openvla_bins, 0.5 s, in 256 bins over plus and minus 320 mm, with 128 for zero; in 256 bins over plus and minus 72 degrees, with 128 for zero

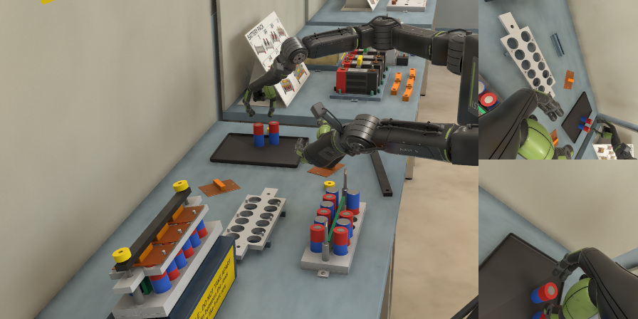R 67 -145 2058, 4 91 41, -94 -10 33, 43, tips 15 18 124, 24 76 125, 6 76 125, -10 40 66, -21 39 60. L 167 -58 1541, -6 -40 91, 58 -76 -30, 46, tips 15 -16 124, 24 -77 125, 7 -77 125, -10 -40 66, -21 -39 59. Base. Camera 822, -4 -91 -40

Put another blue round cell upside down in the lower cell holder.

126 131 136 128 130 128 114 128 128 128 128 128 128 128 128 128 128 128 128 128 128 128 128 128 128 128 128 128 122 128 128 128 128 128 128 128 128 128 128 128 128 128 128 128 128 128 128
